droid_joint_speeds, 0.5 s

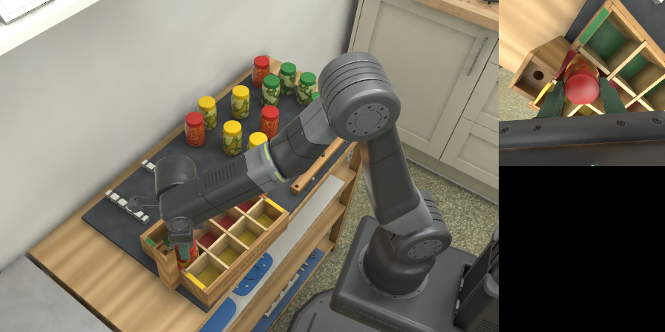R joints -34 34 87 0 58 5, 499 211 114, 0 0 -100, 48 -88 0, 47. Torso joints 426. Base. Camera 158 679 1056, 25 -59 -77, -91 -42 3

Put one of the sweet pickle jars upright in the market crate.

[0.00, -0.01, 0.01, 0.00, 0.00, 0.00, 0.46, 0.000, 0.000, 0.000, 0.000]
